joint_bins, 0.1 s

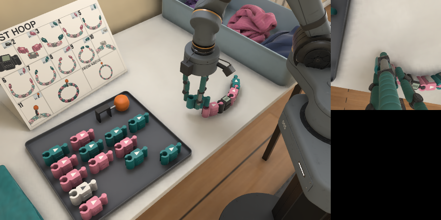R joints 81 -64 28 132 -6 23 -34, 353 -237 72, 0 0 -100, 20 -98 0, 42. Torso joints 738. Base. Camera 493 463 766, -4 -68 -73, -100 3 3

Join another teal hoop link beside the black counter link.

128 128 129 128 129 126 129 60 128 128 128 128
